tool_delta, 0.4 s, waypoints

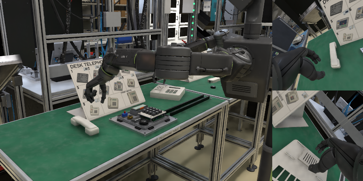R 153 423 1601, 0 100 0, -93 0 36, 47, tips 13 9 105, 20 70 106, 5 66 104, -8 34 55, -18 33 50. L -157 334 971, 2 100 1, 96 -1 -30, 31, tips 13 -17 104, 20 -61 105, 5 -62 105, -8 -34 56, -18 -33 50. Base. Camera 506, 0 29 96, 100 0 0

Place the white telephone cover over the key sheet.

R500500500500500500512t500481499i494518498m500471460r500500500l500500500 L500500500500500500501t500500500m500500500r500500500l500500500 B500500500
